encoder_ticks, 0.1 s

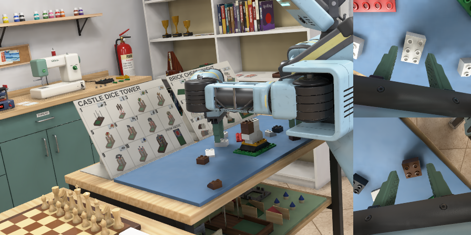R joints 138 41 -108 135 -85 76 37, 354 -148 882, 0 0 -100, -82 57 -1, 48. L joints 122 10 -94 73 92 -87 -93, 574 25 866, 0 0 -100, -42 91 0, 48. Torso joints 356. Base. Camera -439 1209 1328, 70 -68 -23, -71 -69 -12
3622,2510,820,3589,1080,2918,2465,48,3431,2167,981,2877,3093,1060,995,48,356,0,0,2048

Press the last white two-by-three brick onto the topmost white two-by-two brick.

3623,2510,821,3589,1080,2918,2465,48,3414,2166,975,2874,3080,1073,994,48,356,0,0,2048
